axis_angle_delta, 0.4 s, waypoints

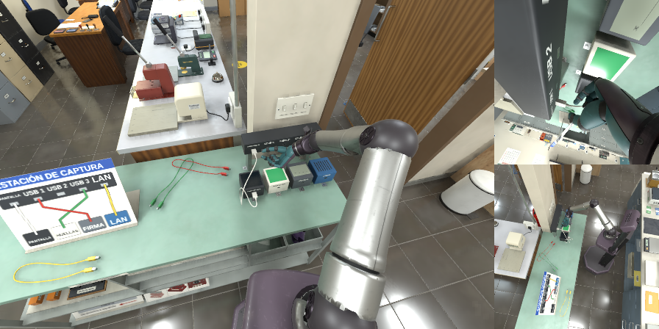R 617 186 1038, 0 100 -2, -8 -2 -100, 9, tips 15 30 124, 15 65 125, 6 43 74, -10 40 66, -21 39 59. Base. Camera 19 165 1684, 63 10 -77, 16 -99 0

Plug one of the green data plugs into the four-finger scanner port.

position: -1.1 -0.3 0.2; rotation: 0.11 -0.65 0.76 1.8; gripper: 1.0; thumb: -0.1 0.0 0.0; index: 0.0 0.0 0.0; middle: 0.0 0.0 0.0; ring: 0.0 0.0 0.1; little: 0.1 0.0 0.0
base: 0.0 0.1 0.0
